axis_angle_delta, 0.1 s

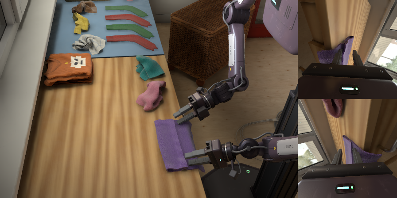R 373 -98 793, 89 20 -41, -42 0 -91, 33. L 374 114 794, 89 -21 -41, 42 0 91, 34. Base. Camera 645 842 1717, -12 -75 -65, -99 13 3

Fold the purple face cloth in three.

right position: 1.0 -0.1 -0.2; rotation: -0.14 0.93 0.33 0.2; gripper: 3.4
left position: 1.0 0.0 -0.1; rotation: 0.36 0.93 0.10 0.2; gripper: 3.4
base: 0.0 0.0 0.0
